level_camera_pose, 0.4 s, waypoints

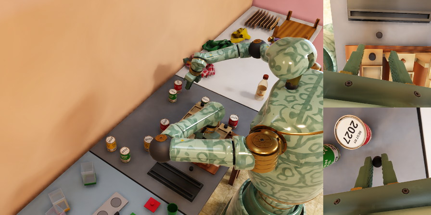R 172 1092 1304, -20 97 15, 63 0 78, 17. L 180 1021 790, -18 97 -17, -68 0 73, 46. Base. Camera 1142, 1 70 72, 100 -2 0
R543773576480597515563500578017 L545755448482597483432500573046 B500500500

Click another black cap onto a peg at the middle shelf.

R549755562484597519576500565000
